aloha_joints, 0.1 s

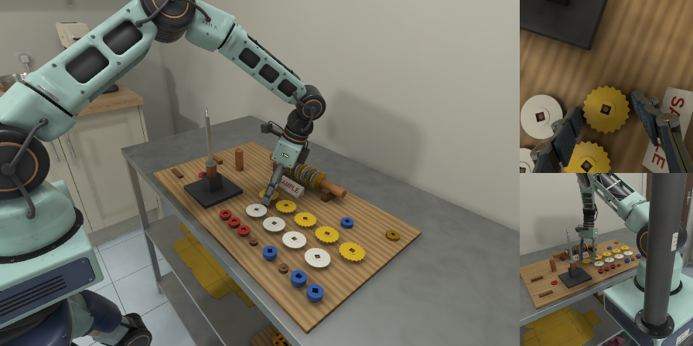R joints -11 54 -30 81 40 69 24, 559 -12 38, -17 26 -95, 83 56 0, 67. Torso joints 394. Base. Camera 92 -548 510, 54 68 -50, 79 -62 1
[-0.184, 0.949, -0.525, 1.422, 0.697, 1.199, 0.411, 0.49, 0.394, 0.000, 0.000, 0.000]

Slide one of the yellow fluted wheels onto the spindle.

[-0.184, 0.951, -0.524, 1.417, 0.694, 1.201, 0.407, 0.36, 0.394, 0.000, 0.000, 0.000]
